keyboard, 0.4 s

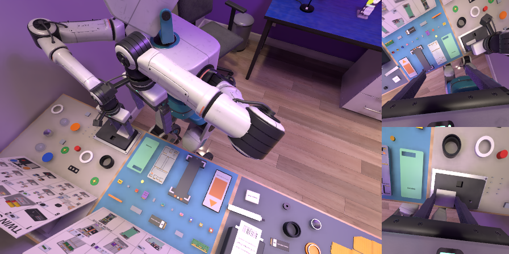R -296 770 420, 0 100 0, -90 0 44, 61. L -115 527 337, 0 100 0, -72 0 69, 128. Base. Camera 826, 1 87 49, 100 -2 0

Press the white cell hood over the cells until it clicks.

R> r16 x39
